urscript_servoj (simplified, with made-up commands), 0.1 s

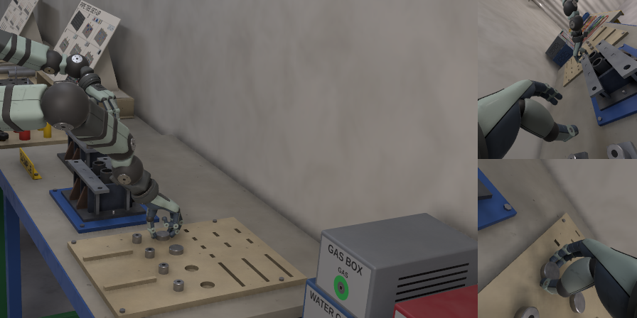R joints 111 49 38 96 30 19 -40, 565 -327 877, 0 0 -100, 99 -14 0, 28, tips 13 18 104, 20 58 105, 5 60 105, -8 34 54. L joints 105 24 36 54 -26 -52 -70, 634 104 1020, 7 -34 -94, -19 92 -34, 50, tips 13 -8 104, 20 -71 105, 5 -71 106, -8 -34 55. Torso joints 763. Base. Camera -308 -1729 1645, 58 75 -33, 80 -59 7
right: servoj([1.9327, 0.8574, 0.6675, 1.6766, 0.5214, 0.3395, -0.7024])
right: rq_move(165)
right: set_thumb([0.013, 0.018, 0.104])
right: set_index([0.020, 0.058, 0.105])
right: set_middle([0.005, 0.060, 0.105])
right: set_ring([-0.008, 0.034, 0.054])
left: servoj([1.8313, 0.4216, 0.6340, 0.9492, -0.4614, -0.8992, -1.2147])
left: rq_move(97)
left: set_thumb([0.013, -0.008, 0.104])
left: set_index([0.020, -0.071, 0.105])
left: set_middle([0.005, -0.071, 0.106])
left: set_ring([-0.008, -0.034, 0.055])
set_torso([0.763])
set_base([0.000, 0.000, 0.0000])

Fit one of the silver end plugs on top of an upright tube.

right: servoj([1.9880, 0.8654, 0.6702, 1.7085, 0.5695, 0.3280, -0.6837])
right: rq_move(213)
right: set_thumb([0.014, 0.028, 0.103])
right: set_index([0.020, 0.054, 0.104])
right: set_middle([0.005, 0.057, 0.104])
right: set_ring([-0.008, 0.034, 0.052])
left: servoj([1.8332, 0.4230, 0.6326, 0.9529, -0.4618, -0.8977, -1.2151])
set_base([0.000, 0.000, 0.0004])
